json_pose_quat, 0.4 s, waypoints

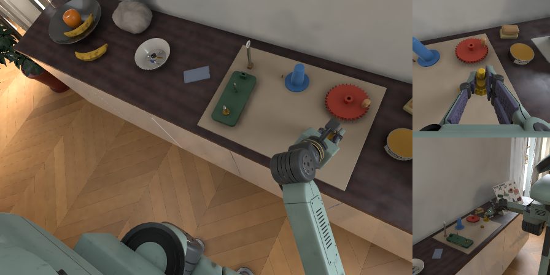R 684 -196 103, 71 -21 -67, -29 -96 0, 18. Base. Camera 368 -155 816, 20 35 -92, 48 -85 -21
{"arm": {"position": [0.684, -0.196, 0.103], "rotation": [0.057, 0.905, -0.133, 0.401], "gripper": 0.018}, "base": [0.000, 0.000, 0.000]}

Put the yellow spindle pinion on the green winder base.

{"arm": {"position": [0.706, -0.042, 0.153], "rotation": [-0.003, 0.913, 0.006, 0.409], "gripper": 0.000}}
